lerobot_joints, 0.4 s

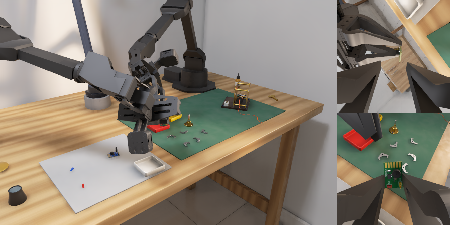R joints 34 42 62 49 72 70, 450 -34 102, -28 69 -67, 81 54 22, 19. L joints 69 29 87 -77 49 158, 404 -10 136, 87 -22 -44, -21 65 -73, 29. Camera 971 -452 420, -70 59 -40, 64 77 1
{"right_j1.pos": 33.5, "right_j2.pos": 41.6, "right_j3.pos": 62.0, "right_j4.pos": 49.5, "right_j5.pos": 72.4, "right_j6.pos": 69.9, "right_grip.pos": 29, "left_j1.pos": 69.0, "left_j2.pos": 28.9, "left_j3.pos": 87.2, "left_j4.pos": -76.7, "left_j5.pos": 48.8, "left_j6.pos": 157.5, "left_grip.pos": 45}

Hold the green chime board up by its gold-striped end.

{"right_j1.pos": 33.5, "right_j2.pos": 41.6, "right_j3.pos": 62.0, "right_j4.pos": 49.5, "right_j5.pos": 72.4, "right_j6.pos": 69.9, "right_grip.pos": 26, "left_j1.pos": 66.9, "left_j2.pos": 31.9, "left_j3.pos": 85.8, "left_j4.pos": -79.8, "left_j5.pos": 47.4, "left_j6.pos": 160.6, "left_grip.pos": 23}
